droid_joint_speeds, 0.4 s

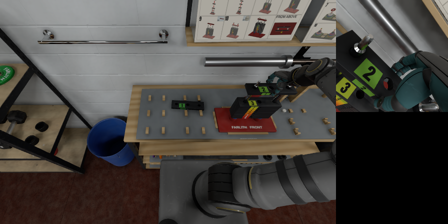R joints 99 33 69 99 -15 36 -31, 447 -286 296, 0 -3 -100, 100 -4 0, 49, tips 12 10 104, 18 70 105, 3 72 105. Torso joints 589. Base. Head 0 57. Camera 11 156 787, 54 0 -84, 0 -100 0

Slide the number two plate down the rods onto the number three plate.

[-0.21, 0.15, -0.29, 0.16, -0.16, -0.36, 0.02, 0.58, 0.000, 0.000, 0.000, 0.000, 0.000, 0.000, 0.000, 0.000, 0.000, 0.000, 0.000, 0.000, 0.000, 0.00, 0.00]
